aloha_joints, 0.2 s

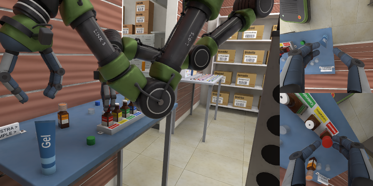R joints -66 46 56 -37 -99 -99, 394 344 887, -6 2 -100, -92 38 7, 30, tips 0 -24 146, 12 23 147, -12 23 147. L joints 62 20 124 -17 -111 -163, 265 629 998, 0 -7 -100, 1 100 -7, 34, tips 0 26 146, 12 -25 147, -12 -25 147. Torso joints 568. Base. Camera -155 765 1091, 66 -72 -22, -73 -68 4
[1.090, 0.352, 2.172, -0.291, -1.932, -2.851, 0.27, 0.000, 0.026, 0.146, 0.012, -0.025, 0.147, -0.012, -0.025, 0.147, -1.150, 0.807, 0.984, -0.642, -1.730, -1.724, 0.24, 0.000, -0.024, 0.146, 0.012, 0.023, 0.147, -0.012, 0.023, 0.147, 0.568, 0.000, 0.000, 0.000]

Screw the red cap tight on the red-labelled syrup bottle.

[1.089, 0.352, 2.171, -0.291, -1.931, -2.851, 0.27, 0.000, 0.026, 0.146, 0.012, -0.025, 0.147, -0.012, -0.025, 0.147, -1.136, 0.704, 1.172, -0.519, -1.494, -2.214, 0.24, 0.000, -0.024, 0.145, 0.012, 0.023, 0.147, -0.012, 0.024, 0.147, 0.568, 0.000, 0.000, 0.000]
